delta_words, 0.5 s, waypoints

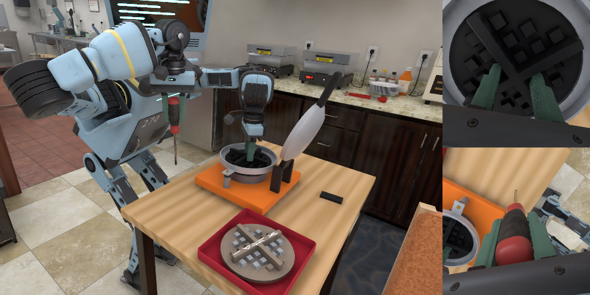R -117 245 703, 1 100 0, -100 1 -9, 29. L 115 410 827, -1 100 -1, -11 0 99, 37. Base. Camera 520, 2 42 91, 100 -5 0

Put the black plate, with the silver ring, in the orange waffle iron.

R up 1 close 29 L left 1 down 1 near 1 close 10 B500500500
